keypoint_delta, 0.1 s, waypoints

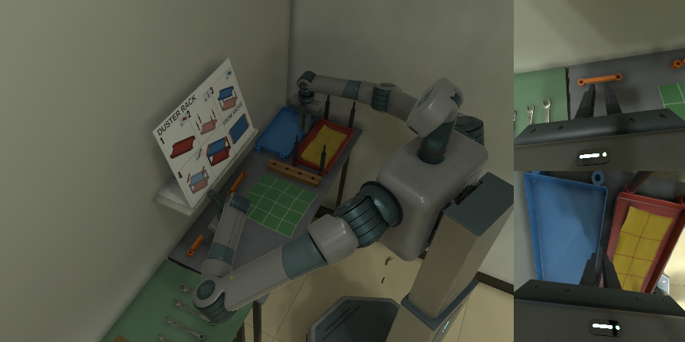R 198 1410 1623, 0 100 0, 88 0 -47, 15. L -192 1380 1031, -46 85 24, 47 0 88, 20. Base. Camera 1474, -1 72 69, 100 1 0

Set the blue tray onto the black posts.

R499538501500501500500501500 L499500500502500500501500501 B500500500
